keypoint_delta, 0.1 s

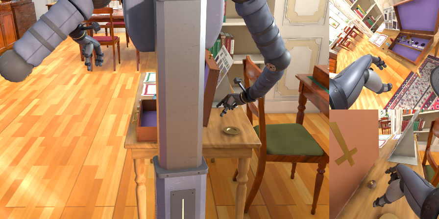R 266 665 1569, -68 73 -1, -3 -2 100, 66, tips 15 -8 124, 15 103 125, 6 43 75, -10 40 66, -21 39 59. L -290 365 1341, 0 100 0, -38 0 -92, 52, tips 15 -13 125, 23 -81 126, 6 -80 125, -10 -40 66, -22 -39 59. Base. Camera 742, -1 39 92, 100 2 0

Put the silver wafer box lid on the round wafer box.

R498502501499499519500500482t500514500i500487501m500500500r500500499l500500500 L500500500t500500500m500500500r500500500l500500500 B500500500
